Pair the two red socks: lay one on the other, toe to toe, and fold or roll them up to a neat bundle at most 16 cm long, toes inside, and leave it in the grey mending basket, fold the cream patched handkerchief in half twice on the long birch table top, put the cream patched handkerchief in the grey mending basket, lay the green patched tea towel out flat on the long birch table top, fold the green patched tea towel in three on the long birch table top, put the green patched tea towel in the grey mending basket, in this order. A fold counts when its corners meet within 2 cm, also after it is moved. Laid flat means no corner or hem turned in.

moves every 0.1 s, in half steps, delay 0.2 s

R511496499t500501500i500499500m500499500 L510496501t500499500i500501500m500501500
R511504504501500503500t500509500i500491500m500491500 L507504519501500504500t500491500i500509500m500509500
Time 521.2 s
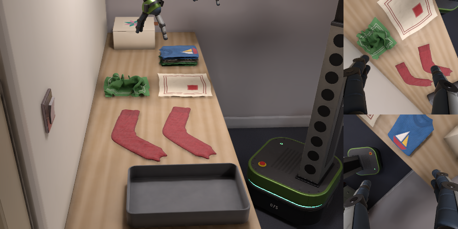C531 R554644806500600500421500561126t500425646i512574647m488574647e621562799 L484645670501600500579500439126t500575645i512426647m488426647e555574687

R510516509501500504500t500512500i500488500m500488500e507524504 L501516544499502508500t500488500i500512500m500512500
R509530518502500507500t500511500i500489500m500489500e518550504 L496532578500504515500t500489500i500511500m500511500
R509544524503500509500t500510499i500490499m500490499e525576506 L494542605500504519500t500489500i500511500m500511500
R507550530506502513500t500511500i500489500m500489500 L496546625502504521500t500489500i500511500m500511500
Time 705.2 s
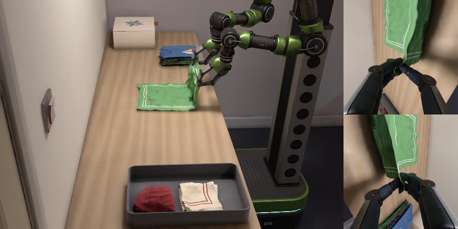C531 R532692704429570494430429495000t500496645i512504646m488503646e622648765 L536692647429570495570571505000t500505646i512497647m488496647e649644645

R387430496500502496500 L386430495
R381448495501500497500 L381446495
R375468496 L375466496499500498500
R372484496502500499500 L373484497
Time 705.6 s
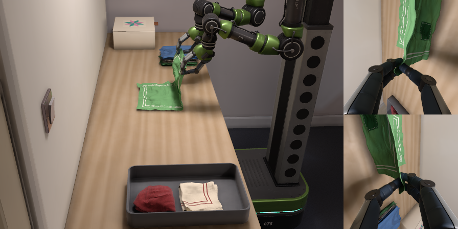C531 R513678703432573495427431496000t500496644i512504646m488503646e607648752 L517678646431572496572569505000t500505646i512497647m488496647e626648646

R380508496 L380508496
R387528496 L386528495
R394546497 L395546494
R399556497 L399554497500500500500
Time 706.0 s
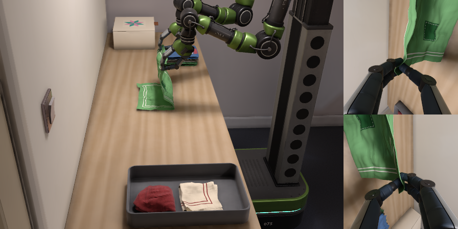C531 R491675702433574495426433495000t500496644i512504646m488503646e589645743 L495675645432573495573568505000t500505646i512497647m488496647e603647646

R400560496 L400560496
R402564495 L400562496
R402562495 L402562495
R406560497 L407560496500500500500
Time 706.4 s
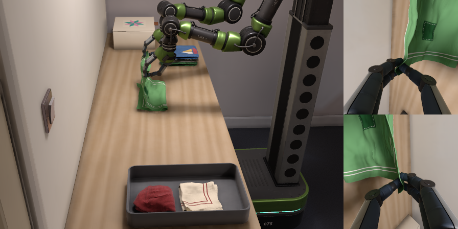C531 R473683701433574495426433495000t500496644i512504646m488503646e576639739 L477683644432574495573568505000t500505646i512497647m488496647e587642646

R422548497 L424550496
R444536500 L443536498
R471520498 L469518499
hold
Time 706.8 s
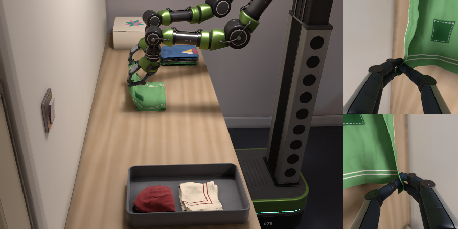C531 R456694700433574495426433495000t500496644i512504646m488503646e561630735 L460694643433574495574568505000t500505646i512497647m488496647e572635646

hold
L503498501
hold
hold
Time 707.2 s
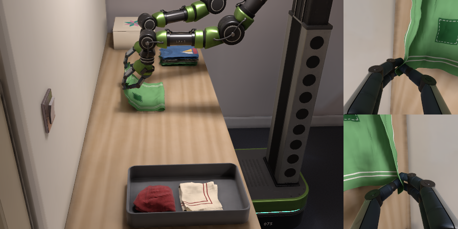C531 R452697700433574495426432495000t500496644i512504646m488503646e556626733 L456696643433574495573568505000t500505646i512497647m488496647e567632645

hold
R514504504 L515504503
R530508503 L532510502501500497500
R556522505501500497500 L556522505
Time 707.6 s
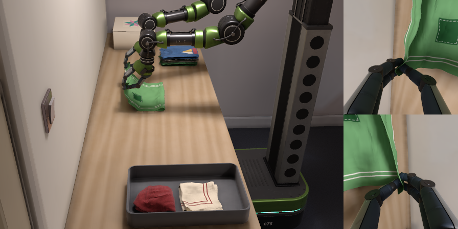C531 R452697700433574495426432495000t500496644i512504646m488503646e556626733 L456697643432574495573568505000t500505646i512497647m488496647e567631645

R575532505 L573530506
R587544507 L587544507
R586548508 L587548507
R571542507 L571544507
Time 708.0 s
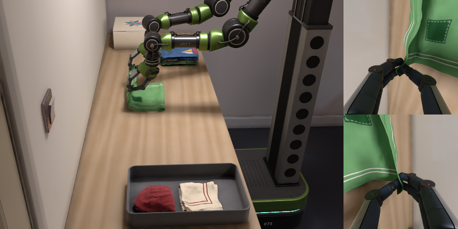C531 R459700700433574495426433495000t500496644i512504646m488503646e562631735 L463700643433575496574567505000t500505646i512497647m488496647e573636646

R551534505 L551534505
R529520502 L527518503
L514508501
hold
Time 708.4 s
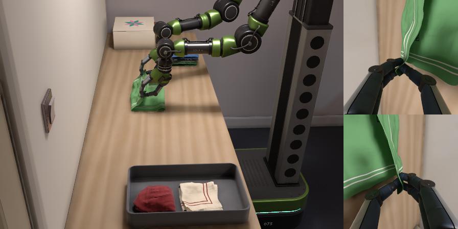C531 R472707701433574495426433495000t500496644i512504646m488503646e573638738 L476707644433574496574567505000t500505646i512497647m488496647e585642646

R501498502
hold
hold
hold
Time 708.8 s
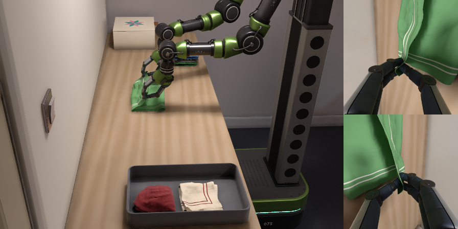C531 R473709702434575496426433495000t500496644i512504646m488503646e575639739 L477709644433575496574567505000t500505646i512497647m488496647e587642646

hold
R503496501
L503496501
hold
R504498502
hold
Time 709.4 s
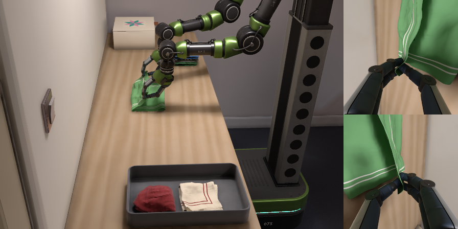C531 R473708702434575496426433495000t500496644i512504646m488503646e575639739 L477709644433575496574567505000t500505646i512497647m488496647e587642646

hold
hold
R513506502 L513506502
R526514501 L524512502
R549526501 L546526503
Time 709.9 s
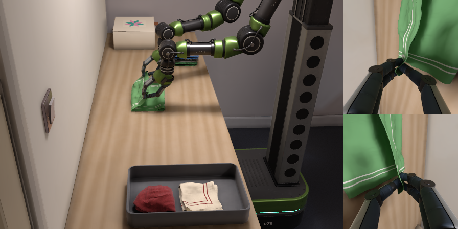C531 R473708702434575495426433495000t500496644i512504646m488503646e575639739 L477708644433575496574567505000t500505646i512497647m488496647e587642646

R567534503 L562534503
R574538503 L569538504
R569536504i500481490m500481490 L567536503498500501500t500475484i500522488m500521489
R552528502t500514491i500488493m500489493 L551528505t500484490i500513492m500513493
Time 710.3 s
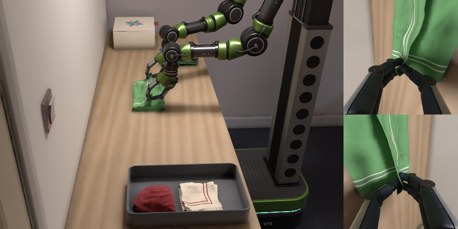C531 R480712702434575496425434495000t500496644i512504646m488503646e580642740 L483712645434575496574567505000t500505646i512497647m488496647e593644646

R536520502t500497498i500503498m500504498 L534520503t500501497i500496498m500497498
R519510501t500485501i500513500m500513500 L518508503t500513499i500488499m500488499
R507502500t500483502i500515501m500516501 Lt500516501i500486500m500485500
R501496502t500485502i500514501m500515501 L503496501t500516502i500484501m500484501
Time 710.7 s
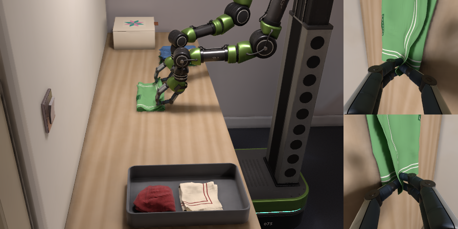C531 R489718702433575496426433495000t500496644i512505646m488504646e588644743 L493718645433574495574567505000t500505645i512497647m488496646e601647646

R501494502t500494501i500506501m500507501 L502494499t500507501i500491501m500492501
R501492506t500499500 L501492495t500501500i500496500m500497500
R501492513 L502494487
R499494531i500499500m500499500 L502494471i500501500m500501500
